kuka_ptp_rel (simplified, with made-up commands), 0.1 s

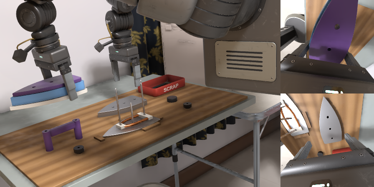R joints 104 5 -122 76 -63 21 84, 594 -97 892, -1 0 -100, 98 -21 -1, 110. L joints 119 31 -127 104 -57 23 -119, 527 234 966, -3 -13 -99, 98 -19 0, 103. Torso joints 701. Base. Camera -222 796 1237, 62 -72 -31, -78 -62 -10

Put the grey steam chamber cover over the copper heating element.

R: PTP_REL {A1 -0.98, A2 -0.17, A3 -0.48, A4 -1.31, A5 0.45, A6 -0.16, A7 -0.85}
L: PTP_REL {A1 0.01, A2 0.05, A3 0.00, A4 0.05, A5 0.01, A6 -0.02, A7 0.00}
L: GRIP(93.1)
